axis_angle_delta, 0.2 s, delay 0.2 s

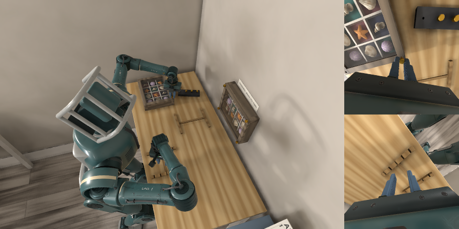R 271 -20 122, 2 -1 -100, -95 31 -2, 31. L 360 488 87, 0 1 -100, 95 -31 0, 13. Base. Camera 284 -539 1180, 4 62 -78, 100 -7 0

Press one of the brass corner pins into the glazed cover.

right position: 0.0 0.0 0.0
left position: 0.0 0.0 -0.8; rotation: -0.34 0.89 -0.31 0.1; gripper: 0.0
base: 0.0 0.0 0.0
